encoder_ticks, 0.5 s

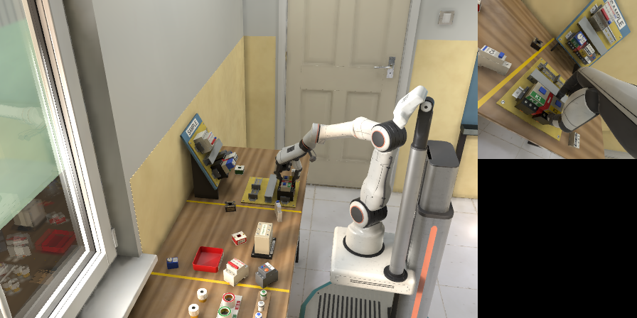R joints 47 -14 131 26 43 -89, 426 -262 81, 1 -17 -99, 100 4 0, 23, tips 21 35 176, 22 95 178, 9 64 89, -14 61 79, -31 59 72. Torso joints 329. Camera 183 1550 1215, 22 -84 -49, -97 -24 -3
2579,1890,3534,2346,2540,1039,23,21,35,176,22,95,178,9,64,89,-14,61,79,-31,59,72,329

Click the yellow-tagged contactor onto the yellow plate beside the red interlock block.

2579,1889,3534,2347,2540,1039,28,21,32,177,22,99,178,9,65,89,-15,61,80,-30,59,72,330
